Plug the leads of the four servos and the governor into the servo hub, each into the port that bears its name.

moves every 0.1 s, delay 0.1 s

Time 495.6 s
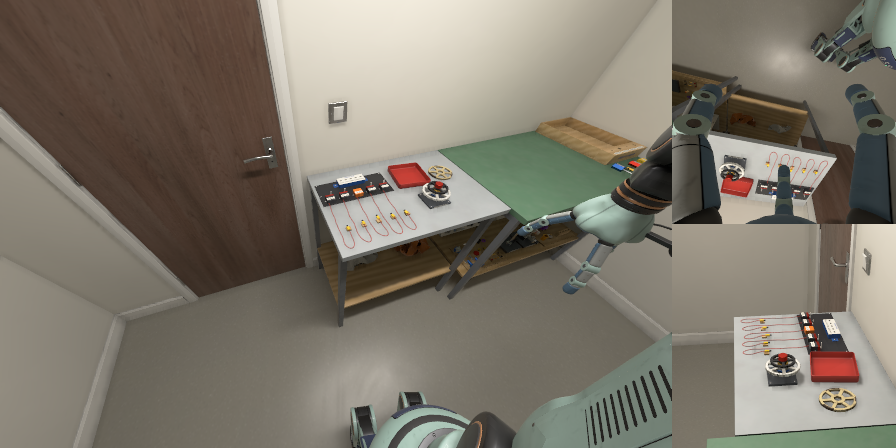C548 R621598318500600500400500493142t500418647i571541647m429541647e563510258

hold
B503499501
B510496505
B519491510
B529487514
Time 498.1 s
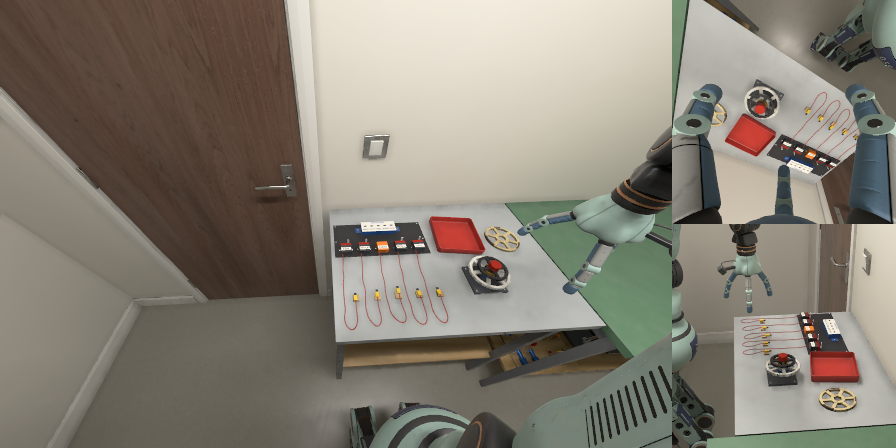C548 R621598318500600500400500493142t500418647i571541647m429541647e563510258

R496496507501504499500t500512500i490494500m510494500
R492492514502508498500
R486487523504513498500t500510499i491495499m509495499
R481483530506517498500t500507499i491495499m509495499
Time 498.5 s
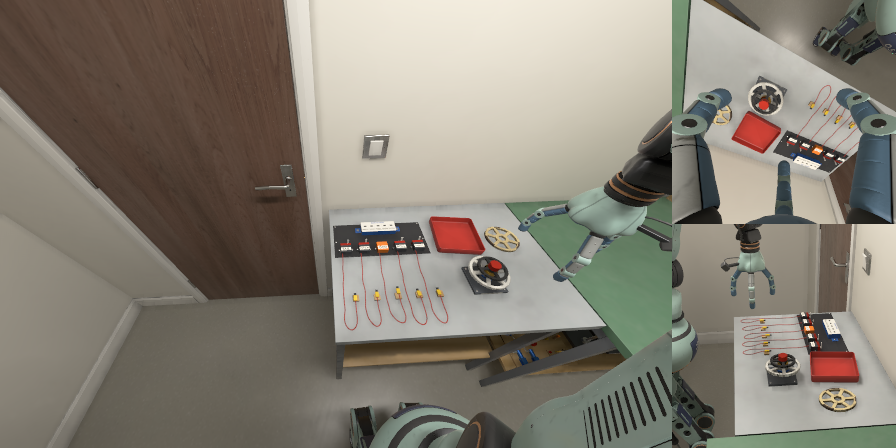C548 R619596323502600502400502502126t500429647i561535647m439535647e563510258

R476481535507520498500t500506500i490495500m510495500
R473481537507522499500t500506500i490494500m510494500
R470483537507523500500t500506500i490494500m510494500
R468486536508524502500t500507500i496497500m504497500
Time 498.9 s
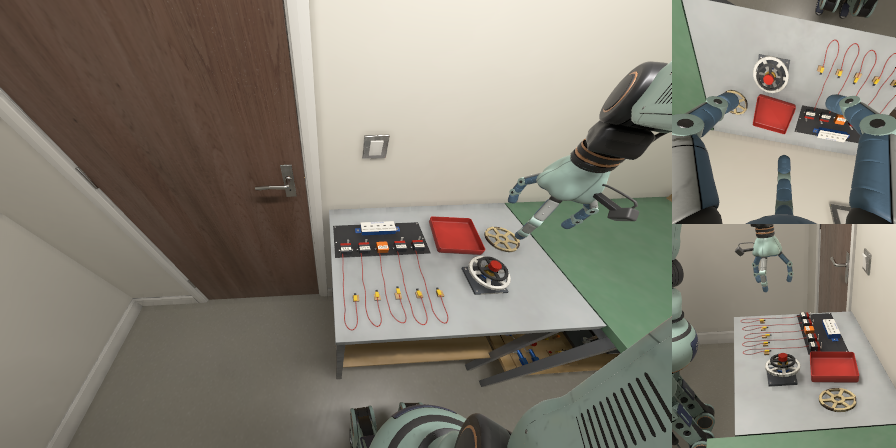C548 R608588338507599510406503533104t500437647i550529647m450529647e560510258

R465490535507524504500t500508500i496498500m504498500
R463495535506523505500t500505500i499500500m501500500
R462501535505523506500t500505501i486492499m514492499
R461506534504524507500t500501500i499499500m501499500
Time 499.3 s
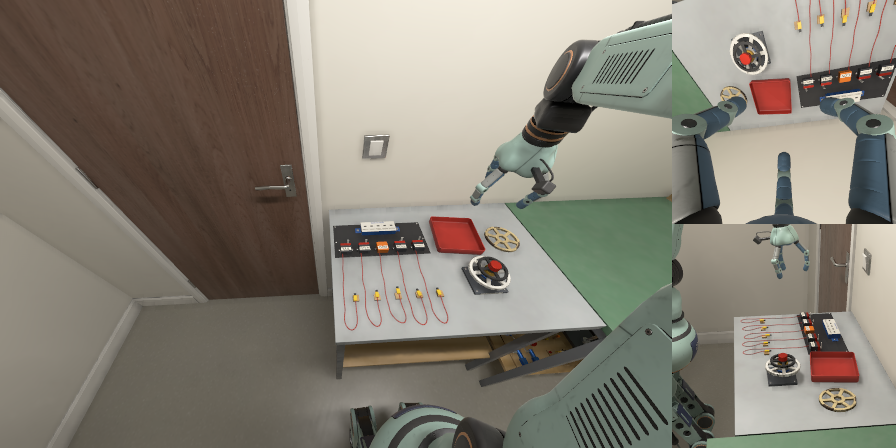C548 R592584354507598517424494564091t500445646i546527647m454527647e558511261

R459513533502524507500t500501500i498499500m502499500
R457520532500523507500t500502499i506503500m494503500
R454527530499523507500t500502500
R452533527498524507500
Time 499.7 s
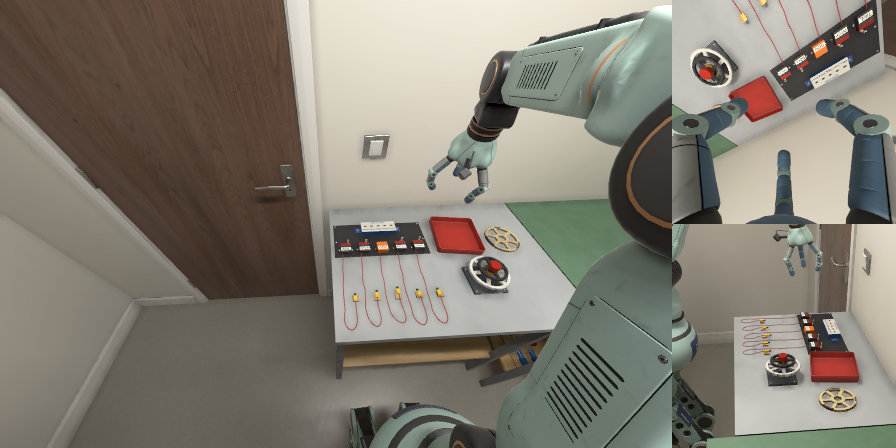C548 R573591368504599516452487587086t500448646i543525646m457525646e557514271

R451538523496523506500m499501500
R449542521495523506500
R449546517494522505500
R450547512494521503500
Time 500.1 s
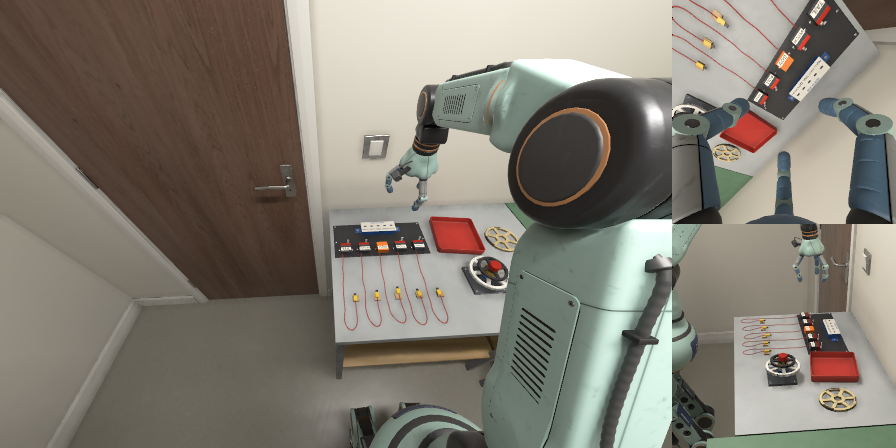C548 R551608378501600509487491599088t500448647i545526646m455526646e553522286

R458541507495517502500
R467532503496513501500
R478523501497510501500
R486514500498506500500
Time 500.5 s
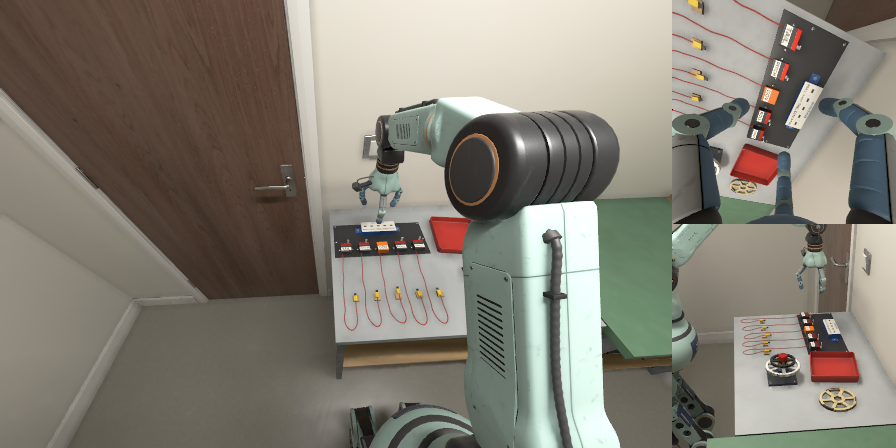C548 R533625381500600501511499599088t500448647i545526646m455526646e545531298

R493507500
hold
hold
hold
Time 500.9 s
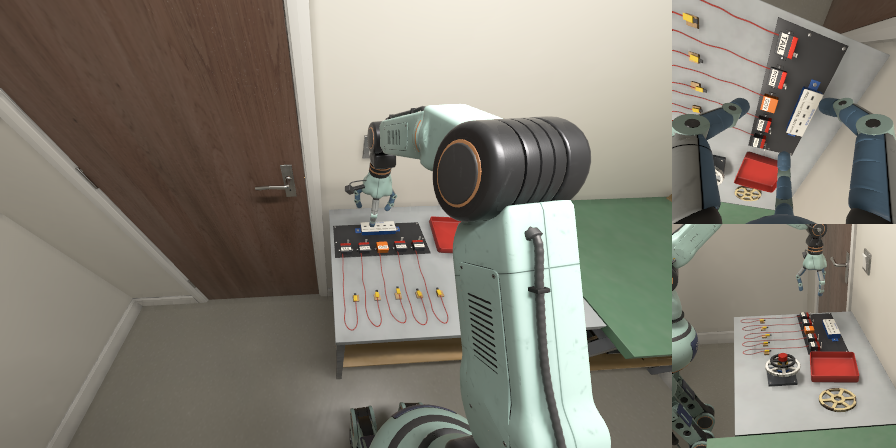C548 R531628381500600500514500599088t500448647i545526646m455526646e543534300

hold
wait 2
R509503490497499501500t500512500i489494500m510494500
R518507480494498501500
R525510472492497500500t500512500i489494500m510494500
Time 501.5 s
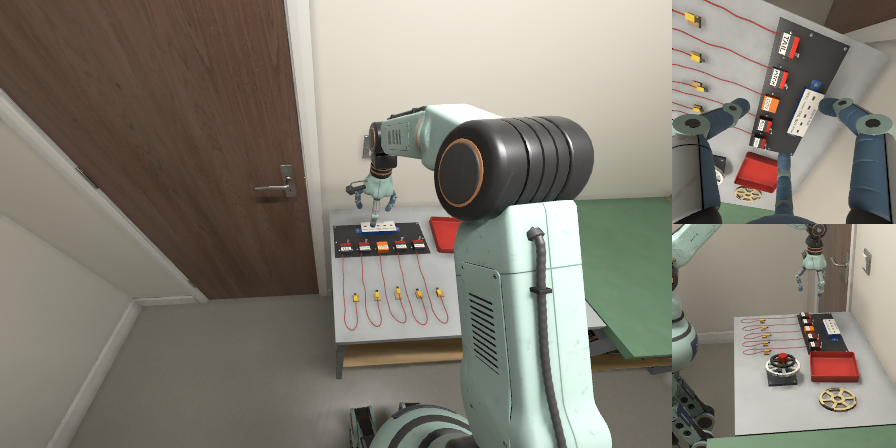C548 R532628379500600498514502599084t500451647i544525646m457525646e544533300

R529512468491496500500t500512500i490494500m510494500
R530514466490495501500t500512500i490494500m510494500
R530517467490495501500t500513500i490494500m510494500
R529521469490496500500t500513500i490494500m510494500
